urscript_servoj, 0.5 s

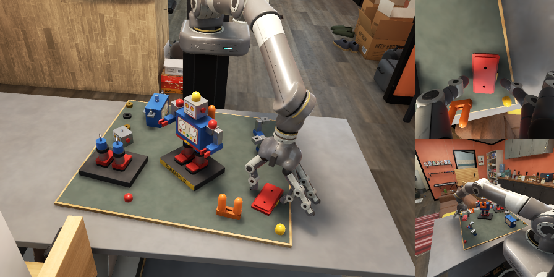R joints -23 69 -9 46 -17 70 -62, 801 225 50, 12 -7 -99, 48 88 0, 69, tips 0 -47 176, 30 125 157, 0 45 178, -30 124 157. Torso joints 788. Base. Camera 1499 43 752, -80 -1 -60, -4 100 5
servoj([-0.3955, 1.2105, -0.1599, 0.8024, -0.2881, 1.2256, -1.0864])
rq_move(139)
set_thumb([0.000, -0.047, 0.176])
set_index([0.030, 0.125, 0.157])
set_middle([0.000, 0.045, 0.178])
set_ring([-0.030, 0.124, 0.157])
set_torso([0.788])
set_base([0.000, 0.000, 0.0000])

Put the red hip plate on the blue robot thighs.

servoj([-0.3945, 1.2268, -0.1563, 0.8038, -0.2821, 1.2019, -1.0757])
rq_move(141)
set_thumb([0.000, -0.045, 0.176])
set_index([0.030, 0.124, 0.157])
set_middle([0.000, 0.043, 0.178])
set_ring([-0.030, 0.124, 0.158])
set_base([0.000, 0.000, 0.0005])
